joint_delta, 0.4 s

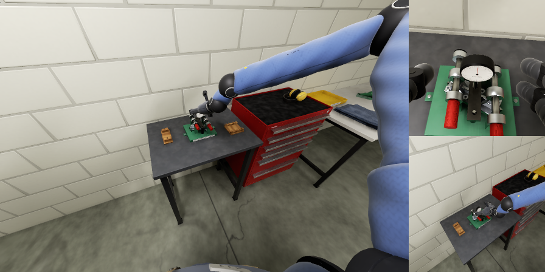R joints 117 34 -124 120 -38 -39 -122, 870 -58 1103, 79 23 -57, 28 -96 1, 100, tips 0 -62 176, 15 60 178, -15 60 178. Torso joints 717. Camera 141 -13 1540, 74 -6 -66, -9 -100 0

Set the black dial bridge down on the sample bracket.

R532512513533457514537501t500500500i500501500m500500500
